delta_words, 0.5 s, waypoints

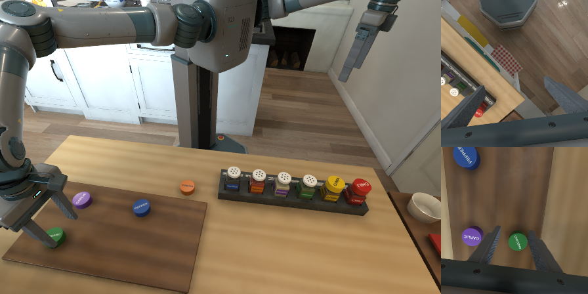R -361 532 258, 1 100 0, -22 1 -98, 60. L 423 274 669, 0 100 0, 65 0 76, 128. Base. Camera 593, 4 68 73, 100 -5 0

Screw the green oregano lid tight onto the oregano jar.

R left 32 down 4 near 6 ccw 8 L right 0 B500500500
